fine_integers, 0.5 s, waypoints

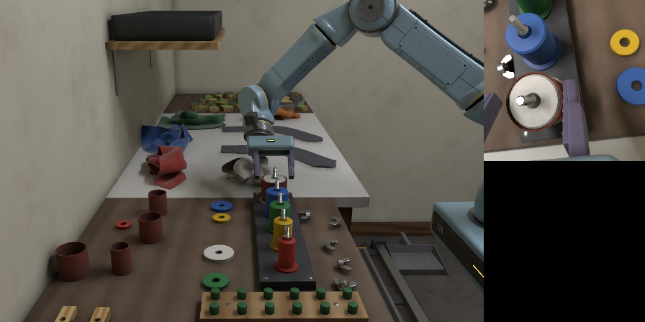R 586 -83 84, 1 74 -67, 100 -1 0, 64. Base. Camera 635 910 444, -1 -95 -32, -100 1 0
58551,-8308,8369,-17326,-17230,-7711,6367,0,0,0

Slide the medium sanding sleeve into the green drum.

65679,-4432,15574,-20777,-15578,-7853,5567,1,1,0
